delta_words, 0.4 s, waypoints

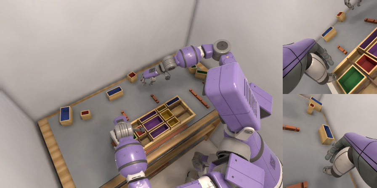R 42 966 774, -8 100 1, -99 -8 9, 17, tips 15 31 125, 23 63 125, 7 62 125, -10 40 66. L -91 919 429, 0 100 0, 32 0 -95, 20, tips 14 -29 124, 21 -66 126, 4 -62 126, -10 -40 66. Base. Camera 1104, 0 81 58, 100 0 0

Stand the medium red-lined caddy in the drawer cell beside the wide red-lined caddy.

R left 79 down 2 away 95 tipnear 1 cw 30 tipright 4 open 1t500500499i500500500m500500500r500500500 L right 0 tipaway 0 close 1t500500500r500500500 B500500500
